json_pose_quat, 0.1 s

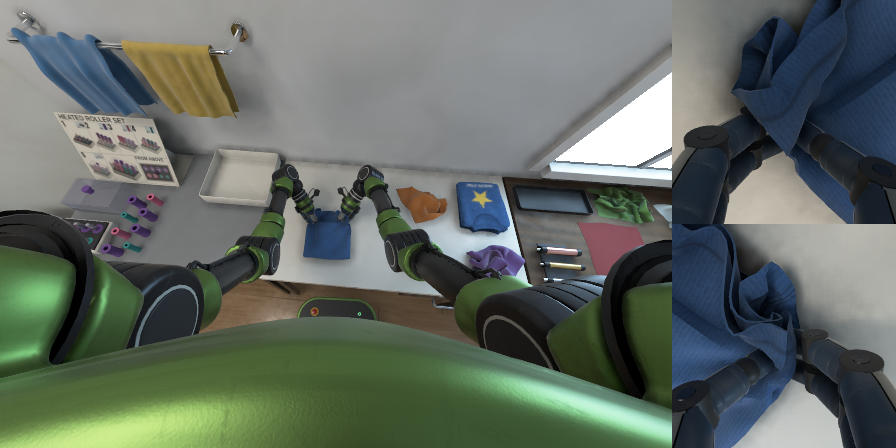R 519 -21 802, -10 12 -99, 66 -73 -16, 0, tips 0 -11 145, 12 3 147, -12 4 147. L 506 136 802, -11 -11 -99, -66 -73 16, 0, tips 0 13 145, 12 -3 147, -12 -4 147. Base. Head 3 66. Camera 93 3 1695, 41 2 -91, 5 -100 0
{"right": {"position": [0.519, -0.021, 0.802], "rotation": [0.075, -0.930, -0.358, 0.027], "gripper": 0.000, "thumb": [0.000, -0.011, 0.145], "index": [0.012, 0.003, 0.147], "middle": [-0.012, 0.004, 0.147]}, "left": {"position": [0.506, 0.136, 0.802], "rotation": [0.072, 0.930, -0.358, -0.029], "gripper": 0.000, "thumb": [0.000, 0.013, 0.145], "index": [0.012, -0.003, 0.147], "middle": [-0.012, -0.004, 0.147]}, "base": [0.000, 0.000, 0.000], "head": [0.049, 1.151]}

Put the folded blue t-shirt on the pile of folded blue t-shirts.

{"right": {"position": [0.518, -0.021, 0.804], "rotation": [0.067, -0.930, -0.360, 0.023], "thumb": [0.000, 0.013, 0.132], "index": [0.012, -0.017, 0.136], "middle": [-0.012, -0.015, 0.136]}, "left": {"position": [0.505, 0.136, 0.803], "rotation": [0.068, 0.931, -0.358, -0.026], "thumb": [0.000, -0.014, 0.131], "index": [0.012, 0.016, 0.136], "middle": [-0.012, 0.015, 0.136]}}
